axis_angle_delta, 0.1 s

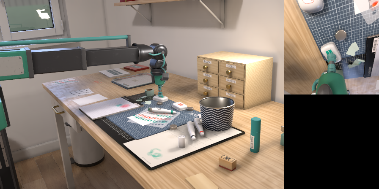R 102 836 29, 0 0 -100, -3 -100 0, 40. Camera 1117 198 415, -84 45 -30, 50 87 -8

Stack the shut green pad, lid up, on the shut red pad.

position: 0.0 0.0 -0.8
